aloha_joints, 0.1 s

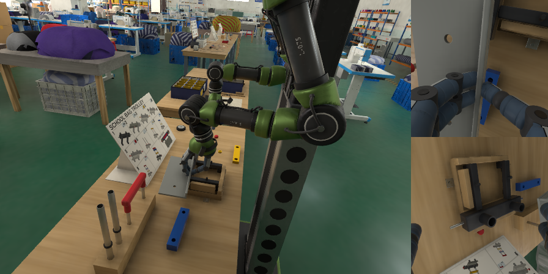R joints -3 -39 129 -3 -94 -87, 202 -138 217, -5 59 -80, 3 80 59, 126, tips 0 -75 146, 12 74 147, -12 74 147. L joints -14 -37 124 10 -107 21, 224 178 176, 31 0 -95, -95 -11 -31, 0, tips 0 9 144, 12 -8 147, -12 -8 147. Torso joints 766. Base. Camera 89 827 685, 12 -87 -49, -98 -18 7
[-0.246, -0.641, 2.161, 0.167, -1.871, 0.368, 0.00, 0.000, 0.009, 0.144, 0.012, -0.008, 0.147, -0.012, -0.008, 0.147, -0.053, -0.681, 2.258, -0.059, -1.640, -1.522, 1.00, 0.000, -0.075, 0.146, 0.012, 0.074, 0.147, -0.012, 0.074, 0.147, 0.766, 0.000, 0.000, 0.000]

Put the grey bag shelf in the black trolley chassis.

[-0.265, -0.644, 2.164, 0.170, -1.867, 0.387, 0.00, 0.000, -0.017, 0.129, 0.012, 0.015, 0.134, -0.012, 0.016, 0.133, -0.037, -0.684, 2.259, -0.058, -1.635, -1.538, 1.00, 0.000, -0.075, 0.146, 0.012, 0.074, 0.147, -0.012, 0.074, 0.147, 0.767, -0.003, -0.009, 0.000]
